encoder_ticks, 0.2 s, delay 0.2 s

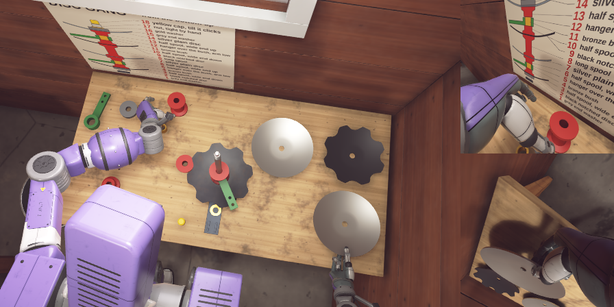R joints 3 18 62 88 79 -67 111, 293 -578 78, 100 2 -1, -1 1 -100, 2, tips 16 48 121, 24 64 125, 6 65 124, -10 42 56. L joints 97 27 -93 85 20 -76 145, 662 111 134, 49 -28 -82, -50 -87 -1, 55, tips 15 1 125, 15 -95 125, 7 -43 74, -10 -41 66. Torso joints 392. Base. Camera 220 -202 1349, 25 4 -97, 17 -99 0
2087,2257,2752,3044,2950,1286,3305,2,16,48,121,24,64,125,6,65,124,-10,42,56,3154,2359,995,3015,2280,1181,3702,55,15,1,125,15,-95,125,7,-43,74,-10,-41,66,392,0,0,2048

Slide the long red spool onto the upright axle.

2062,2281,2769,3151,3054,1190,3312,0,19,73,106,21,47,119,5,50,118,-10,42,56,3154,2360,994,3016,2280,1181,3703,55,15,1,125,15,-95,125,7,-44,73,-10,-41,66,393,0,0,2048
